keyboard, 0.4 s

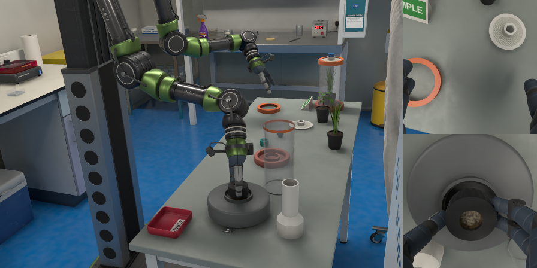R 59 608 1059, -1 100 1, 0 -1 100, 48, tips 0 -33 145, 12 32 146, -12 33 146. L 266 550 1810, 46 88 -11, -19 -2 -98, 126, tips 0 75 145, 12 -74 147, -12 -74 147. Camera 695, -3 38 92, 100 7 0

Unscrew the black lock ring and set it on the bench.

R> d1 s1 q29 x13 thumb 0 -35 13 index 0 25 8 middle 0 25 8
